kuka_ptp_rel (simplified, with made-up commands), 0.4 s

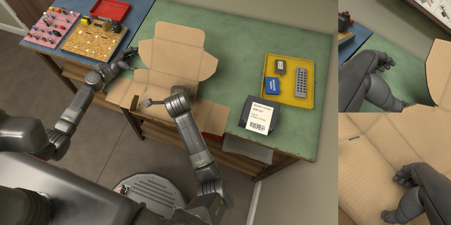R joints 29 13 -39 103 13 -80 24, 479 -44 797, 0 0 -100, 95 32 0, 67, tips 15 6 124, 21 88 125, 4 88 124, -13 88 122, -28 90 109. L joints 20 15 -4 71 93 -27 -8, 619 185 824, 44 -85 -28, -90 -41 -17, 85, tips 15 3 125, 21 -97 125, 4 -97 125, -12 -98 121, -28 -98 106. Torso joints 289. Base. Camera 88 -228 1621, 37 22 -90, 36 -93 -7

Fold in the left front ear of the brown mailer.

R: PTP_REL {A1 -0.01, A2 0.03, A3 0.04, A4 -0.03, A5 0.06, A6 0.05, A7 -0.03}
R: GRIP(64.2)
L: PTP_REL {A1 -3.11, A2 4.59, A3 -4.16, A4 7.55, A5 -2.78, A6 -5.45, A7 13.44}
L: GRIP(85.5)
